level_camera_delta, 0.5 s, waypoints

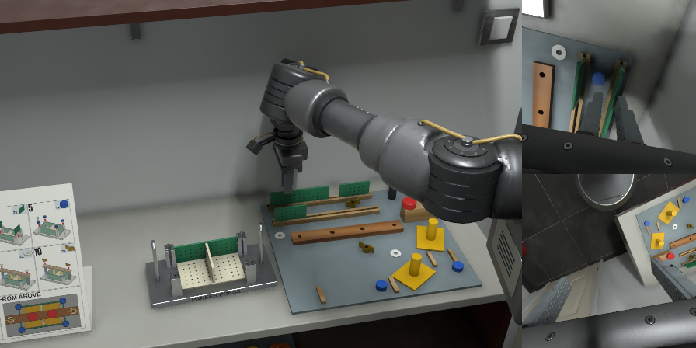R 605 615 1086, 0 100 0, -100 0 1, 110. L 53 982 1303, 0 100 0, -19 0 98, 19. Base. Camera 1066, 0 59 81, 100 1 0

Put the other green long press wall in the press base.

R499499499 L514501512500500500500
